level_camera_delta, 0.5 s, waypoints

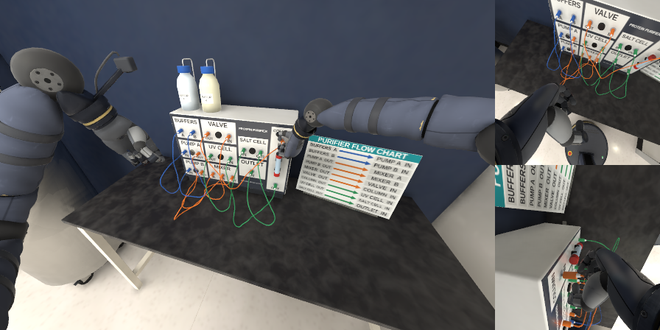R 119 295 574, -57 34 75, 29 94 -20, 15, tips 17 26 106, 17 68 108, 6 44 75, -10 41 65, -21 40 58. L -207 224 336, 62 75 -23, 32 -51 -80, 21, tips 16 -22 106, 17 -72 107, 6 -43 74, -10 -40 66, -22 -39 60. Base. Head 4 34. Camera 624, 0 56 83, 100 0 0

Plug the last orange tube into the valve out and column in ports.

R508498503507524494499t500500500i500500500m500499500r500499500l500499501 L500500501500500500501t500500500i499499500m500499501r500500500l500500499 B500500500 E499501
